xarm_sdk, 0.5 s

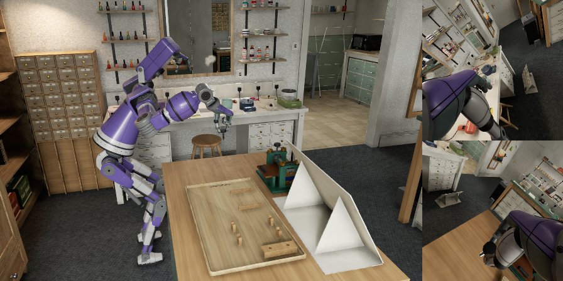R 386 -531 1067, 1 0 -100, 98 20 1, 14, tips 15 26 124, 15 65 125, 7 45 63, -10 42 56. L 404 382 1204, -1 0 -100, -94 -34 1, 96, tips 15 12 123, 21 -106 124, 4 -106 125, -13 -107 122. Base. Camera -77 -1858 1580, 27 89 -37, 95 -30 -2
right.set_servo_cartesian([385.7, -531.3, 1067.4, 179.7, 0.1, 101.8])
right.set_gripper_position(123)
right.move_thumb(15.1, 25.8, 124.0)
right.move_index(15.5, 64.7, 125.2)
right.move_middle(6.8, 44.7, 63.1)
right.move_ring(-9.9, 42.4, 55.9)
left.set_servo_cartesian([404.5, 382.0, 1203.9, 179.7, 0.0, -70.1])
left.set_gripper_position(850)
left.move_thumb(15.1, 12.0, 123.1)
left.move_index(21.1, -105.7, 124.2)
left.move_middle(4.0, -106.2, 125.3)
left.move_ring(-12.5, -106.9, 121.6)
base.move(0.0, 0.0, 0.0)

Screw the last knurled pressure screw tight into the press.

right.set_servo_cartesian([383.6, -532.6, 1067.4, 179.7, 0.1, 101.8])
right.set_gripper_position(3)
right.move_thumb(15.9, 36.9, 121.4)
right.move_index(17.0, 53.5, 122.1)
right.move_ring(-9.9, 41.9, 56.2)
left.set_servo_cartesian([402.3, 380.7, 1205.0, 179.9, 0.0, -70.1])
base.move(37.3, 0.8, -2.3)
